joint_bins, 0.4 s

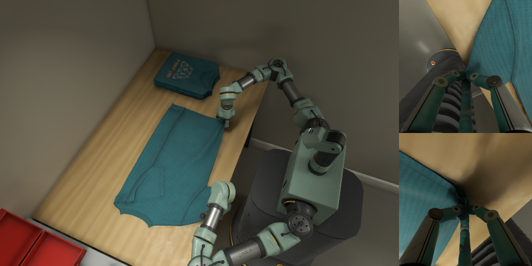R joints 98 54 -99 111 -119 103 26, 459 -280 41, 0 1 -100, -100 2 0, 3, tips 0 -10 146, 6 6 147, -10 4 144. L joints 97 50 -90 142 -121 110 56, 332 198 67, 5 1 -100, 100 -1 5, 1, tips 0 9 147, 7 -3 147, -7 -3 148. Torso joints 266. Base. Camera 240 572 1297, 22 -50 -84, -93 -36 -3

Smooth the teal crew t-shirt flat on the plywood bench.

130 122 125 114 137 137 115 58 128 128 128 128 128 128 128 128 128 145 125 134 102 146 138 101 76 128 128 128 128 128 128 128 128 128 128 128 128 128
